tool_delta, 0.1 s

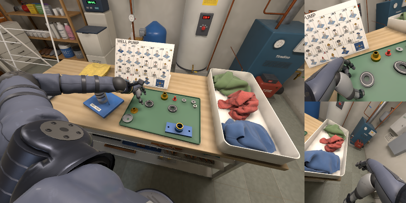R 537 311 107, 0 100 0, 59 0 81, 96, tips 15 -12 123, 21 106 124, 4 106 125, -13 107 122, -28 104 102. L -54 525 520, 36 93 -6, -16 0 -99, 45, tips 15 -6 124, 15 -88 125, 6 -44 74, -10 -40 66, -21 -39 59. Base. Head 36 47. Camera 584, 0 73 68, 100 0 0

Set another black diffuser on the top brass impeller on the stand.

R500500500 L503500505500501500501t500500500i500500500m499500500r499500500l499500500 B500500500 E500500
